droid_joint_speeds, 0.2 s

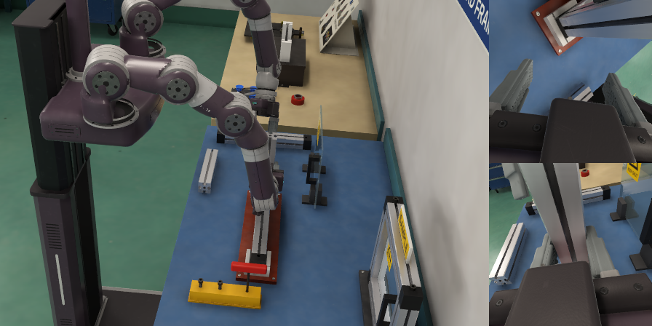R joints -9 95 16 55 -83 -77 13, 447 93 152, 1 98 -19, 100 -1 0, 40. L joints 20 52 38 76 50 39 -105, 420 202 177, -3 -53 -85, -62 -66 43, 94. Torso joints 894. Base. Camera 424 -1462 1191, -2 83 -55, 100 7 6

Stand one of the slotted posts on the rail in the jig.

[0.00, 0.01, 0.00, -0.01, -0.01, -0.02, 0.01, 0.69, 0.00, 0.00, 0.00, 0.00, 0.00, 0.00, 0.00, 0.00, 0.000, 0.000, 0.000, 0.00]
